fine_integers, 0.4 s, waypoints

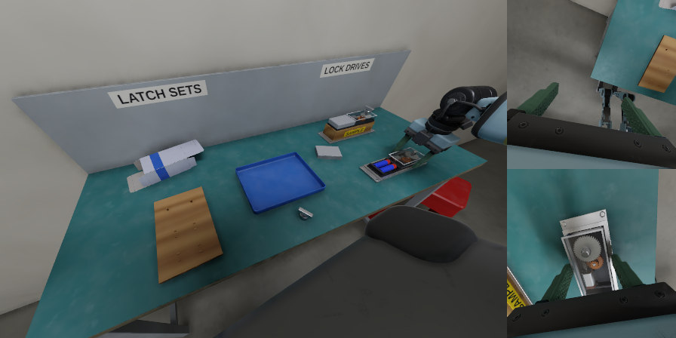R 351 -723 33, 10 -2 -100, -99 10 -10, 68. L 403 338 274, 0 0 -100, 0 -100 0, 110. Base. Head -28 46. Camera 206 -38 428, 62 -32 -72, -46 -89 0
35113,-72254,3298,-20607,22912,-1241,6796,40288,33802,27384,-31414,0,-1,11000,0,0,0,-4824,7979

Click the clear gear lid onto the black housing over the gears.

35086,-72246,5168,-20935,23269,-362,6196,40285,33806,27385,-31414,0,-2,11000,-12,-7,-1,-4820,7979
